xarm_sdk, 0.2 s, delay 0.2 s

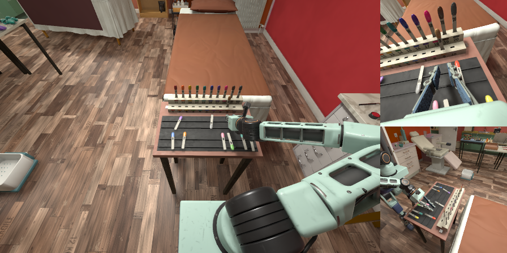R 549 -85 69, 77 2 -64, 4 -100 2, 24. Base. Camera -6 135 713, 61 0 -80, 0 -100 0
arm.set_servo_cartesian([548.8, -85.1, 68.7, 178.3, -50.0, 3.6])
arm.set_gripper_position(148)
base.move(0.0, 0.0, 0.0)

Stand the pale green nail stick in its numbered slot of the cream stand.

arm.set_servo_cartesian([463.0, -80.4, 62.8, 179.4, -31.2, 4.8])
base.move(0.1, 0.0, 0.0)
